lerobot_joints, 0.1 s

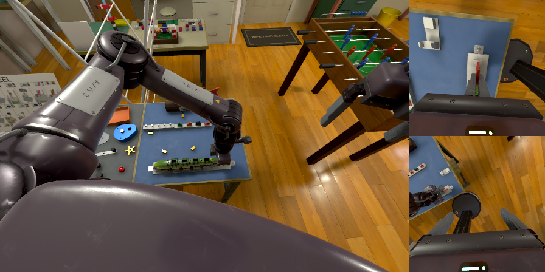R joints -17 139 44 121 -75 47 154, 386 -220 1228, 0 0 -100, 0 -100 0, 110. L joints 88 15 -119 99 -61 -6 -75, 394 38 857, -1 0 -100, -93 -37 1, 5. Torso joints 803. Base. Head 18 59. Camera 120 19 1498, 49 16 -86, 30 -95 0
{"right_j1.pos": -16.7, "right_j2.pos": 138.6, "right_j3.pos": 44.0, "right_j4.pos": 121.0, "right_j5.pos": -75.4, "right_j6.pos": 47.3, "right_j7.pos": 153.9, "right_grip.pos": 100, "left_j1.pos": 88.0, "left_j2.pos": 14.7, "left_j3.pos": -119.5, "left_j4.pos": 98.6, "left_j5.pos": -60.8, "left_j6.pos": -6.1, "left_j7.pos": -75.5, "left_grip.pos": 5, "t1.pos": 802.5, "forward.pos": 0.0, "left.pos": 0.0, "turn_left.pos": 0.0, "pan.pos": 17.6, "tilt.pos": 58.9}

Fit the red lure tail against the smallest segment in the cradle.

{"right_j1.pos": -16.7, "right_j2.pos": 138.6, "right_j3.pos": 44.0, "right_j4.pos": 121.1, "right_j5.pos": -75.4, "right_j6.pos": 47.3, "right_j7.pos": 153.9, "right_grip.pos": 100, "left_j1.pos": 87.6, "left_j2.pos": 14.6, "left_j3.pos": -119.7, "left_j4.pos": 98.4, "left_j5.pos": -60.4, "left_j6.pos": -6.4, "left_j7.pos": -75.7, "left_grip.pos": 0, "t1.pos": 802.6, "forward.pos": 0.0, "left.pos": 0.0, "turn_left.pos": 0.0, "pan.pos": 17.6, "tilt.pos": 58.9}
